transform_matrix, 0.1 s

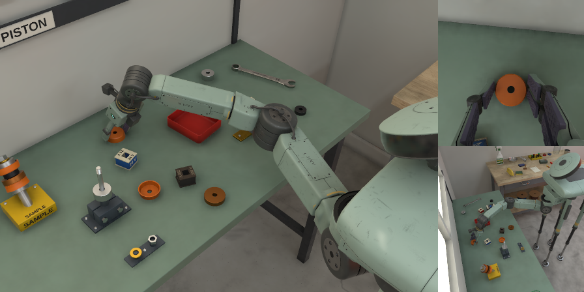R 967 85 27, 45 5 -89, 12 -99 0, 55. Base. Camera 28 649 978, 50 -53 -69, -70 -71 4
matrix: 0.885 0.116 0.451 0.967 0.103 -0.993 0.053 0.085 0.454 -0.001 -0.891 0.027; gripper: 0.055
base: 0.000 0.000 0.000

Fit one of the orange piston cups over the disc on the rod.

matrix: 0.885 0.115 0.451 0.967 0.102 -0.993 0.054 0.085 0.454 -0.001 -0.891 0.033; gripper: 0.051
